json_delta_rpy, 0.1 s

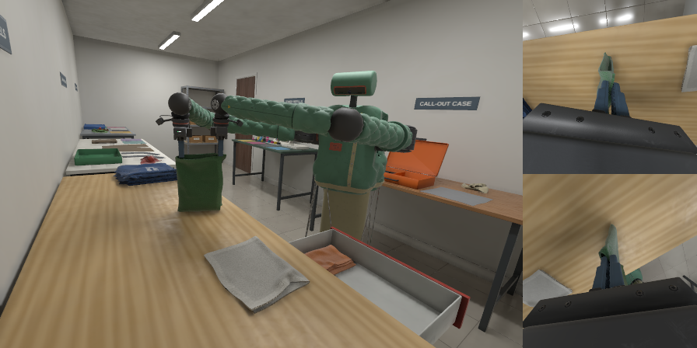R 717 -579 1080, -8 -7 -99, -74 -66 10, 3. L 607 -457 1088, -8 -6 -100, 74 67 -10, 7. Base. Camera 1466 207 1264, -86 -45 -24, -48 88 6

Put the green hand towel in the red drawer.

{"right": {"position": {"x": 11.2, "y": 10.6, "z": -9.3}, "rotation": {"roll": -1.1, "pitch": 1.1, "yaw": 0.0}, "grip": 0.00}, "left": {"position": {"x": 11.5, "y": 10.4, "z": -9.2}, "rotation": {"roll": -1.0, "pitch": 1.1, "yaw": 0.0}, "grip": 0.06}}
